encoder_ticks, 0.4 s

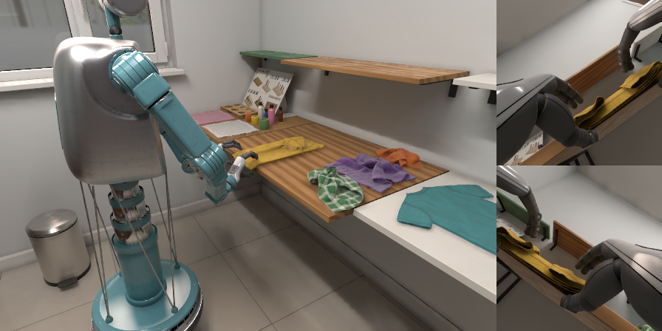R joints 39 18 -101 59 -89 -80 147, 504 -73 783, 91 27 -31, 29 9 95, 55, tips 15 12 124, 21 82 125, 4 82 125. L joints 40 17 -104 58 -86 -81 147, 504 63 783, 91 -28 -31, -30 9 -95, 55, tips 15 -12 124, 21 -82 125, 4 -82 125. Torso joints 314. Base. Camera -99 -1116 1328, 44 80 -41, 87 -50 -2
2492,2253,899,2720,1040,1137,3718,55,15,12,124,21,82,125,4,82,125,2507,2236,867,2712,1066,1127,3715,55,15,-12,124,21,-82,125,4,-82,125,314,0,0,2048

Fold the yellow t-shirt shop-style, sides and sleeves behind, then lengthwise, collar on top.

2492,2256,899,2728,1040,1137,3714,44,15,18,124,21,77,125,4,77,125,2507,2239,868,2720,1066,1127,3710,44,15,-18,124,21,-77,125,4,-77,125,314,0,0,2048
